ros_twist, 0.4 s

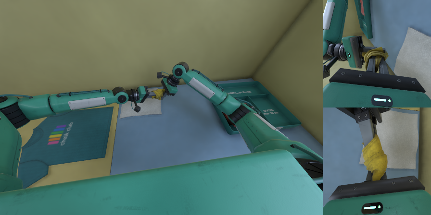R 597 -72 89, 0 49 -87, 97 23 13, 10. L 587 -43 120, 26 -89 -37, 21 43 -88, 11. Base. Head -8 52. Camera 130 -11 586, 61 -8 -79, -14 -99 0

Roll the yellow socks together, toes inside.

right_twist: {linear: {x: 0.000, y: 0.000, z: 0.000}, angular: {x: 0.00, y: 0.00, z: 0.00}}
right_gripper: {position: 0.006}
left_twist: {linear: {x: 0.003, y: -0.006, z: -0.003}, angular: {x: -0.18, y: 0.62, z: 0.27}}
left_gripper: {position: 0.011}
cmd_vel: {linear: {x: 0.000, y: 0.000}, angular: {z: 0.000}}
head: {pan: 0.00, tilt: 0.00}
